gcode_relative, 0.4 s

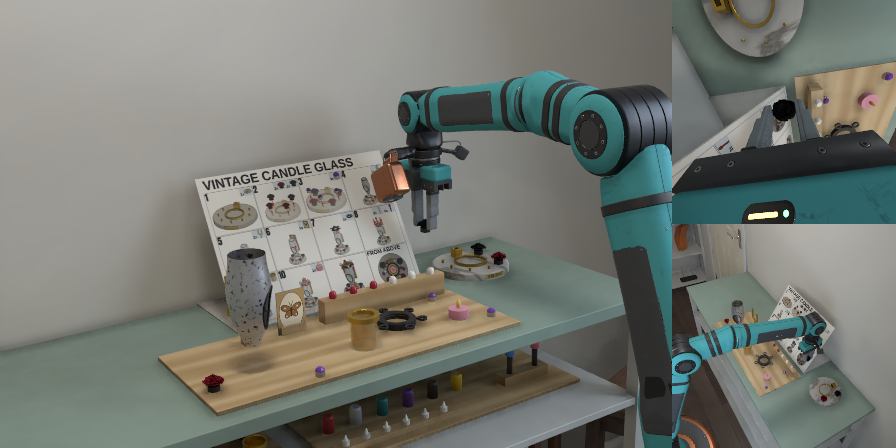R 811 56 938, 0 0 -100, -97 -25 0, 30. Camera -759 833 1424, 90 -34 -27, -36 -93 -4

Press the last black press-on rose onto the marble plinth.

G91 G1 X53.2 Y-55.6 Z-47.6 A0.1 B-0.2 C11.0 S0.1
